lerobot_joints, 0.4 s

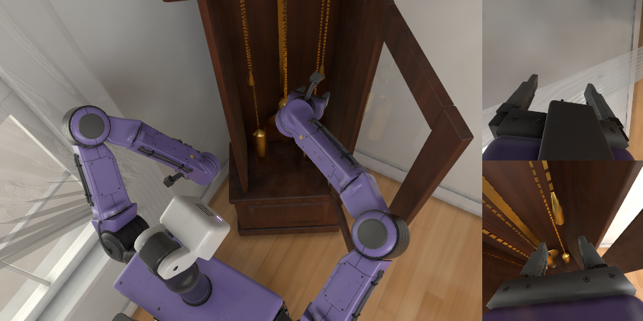R joints 124 12 69 82 53 66 55, 667 20 1093, 82 13 -55, 15 -99 0, 60. L joints 151 33 19 139 -62 -109 85, 372 362 918, 16 81 -57, -38 -48 -79, 94. Torso joints 659. Camera -5 -258 1994, 37 34 -86, 52 -85 -11
{"right_j1.pos": 123.8, "right_j2.pos": 12.0, "right_j3.pos": 69.2, "right_j4.pos": 81.5, "right_j5.pos": 53.5, "right_j6.pos": 65.9, "right_j7.pos": 54.7, "right_grip.pos": 64, "left_j1.pos": 151.4, "left_j2.pos": 32.5, "left_j3.pos": 19.0, "left_j4.pos": 139.3, "left_j5.pos": -62.2, "left_j6.pos": -108.5, "left_j7.pos": 84.9, "left_grip.pos": 100, "t1.pos": 658.5}

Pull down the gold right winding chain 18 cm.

{"right_j1.pos": 120.8, "right_j2.pos": 6.8, "right_j3.pos": 70.6, "right_j4.pos": 66.0, "right_j5.pos": 58.8, "right_j6.pos": 64.6, "right_j7.pos": 45.1, "right_grip.pos": 64, "left_j1.pos": 151.4, "left_j2.pos": 32.7, "left_j3.pos": 19.0, "left_j4.pos": 139.3, "left_j5.pos": -62.2, "left_j6.pos": -108.5, "left_j7.pos": 84.9, "left_grip.pos": 100, "t1.pos": 659.2}
